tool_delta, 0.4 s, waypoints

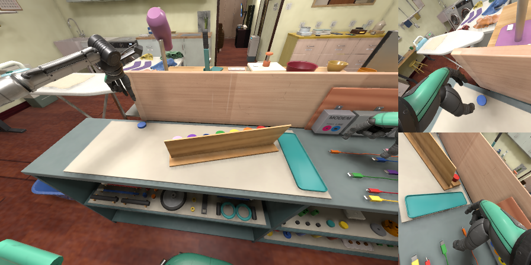R 506 325 277, 0 100 0, -54 -1 84, 52, tips 15 1 124, 15 93 126, 6 44 74, -10 40 66, -22 40 59. L -316 270 547, 9 99 8, 66 1 -75, 55, tips 15 -12 124, 24 -82 126, 6 -82 125, -10 -40 66, -22 -39 60. Base. Head 12 34. Camera 464, -2 68 73, 100 3 0

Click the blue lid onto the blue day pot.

R500500500500500500499t500500500m500500500r500500500l500500500 L482489635501501486501t500499500i500499500m500500500r500500500l500500500 B500500500
